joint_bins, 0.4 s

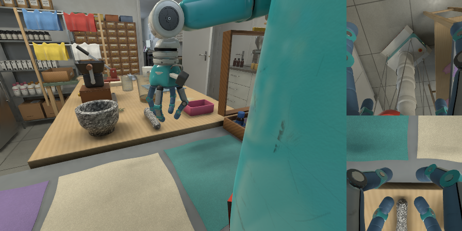R joints 37 91 -46 126 87 -78 36, 332 -401 985, 0 1 -100, 99 16 0, 42, tips 0 -28 124, 28 0 123, 0 27 123, -28 0 123. L joints 92 93 -69 129 -66 93 57, 323 327 1168, 0 1 -100, 100 -1 0, 126, tips 0 73 123, 73 0 123, 0 -73 123, -73 0 123. Torso joints 521. Base. Head -60 24. Camera 123 -80 1149, 46 -79 -41, -86 -51 0

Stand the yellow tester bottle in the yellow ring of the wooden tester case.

167 67 115 100 113 91 154 84 128 128 128 128 128 128 128 128 128 128 128 128 128 128 128 128 128 128 128 255 128 128 128 128 128 128 128 128 128 128 128 128 128 128 128 128 128 128
